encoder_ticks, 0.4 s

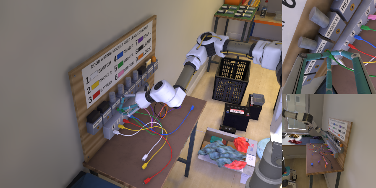R joints 85 27 -113 104 24 -73 -73, 727 -51 209, 77 -9 -64, -63 8 -77, 6, tips 0 -4 197, 11 8 199, -10 6 199. Torso joints 434. Base. Camera 268 869 1025, 29 -76 -58, -93 -36 0
3013,2353,757,3229,2324,1213,1221,6,0,-4,197,11,8,199,-10,6,199,434,0,0,2048

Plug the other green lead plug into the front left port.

3013,2352,758,3217,2326,1221,1216,16,0,1,195,-20,-2,185,22,-2,185,434,0,0,2048
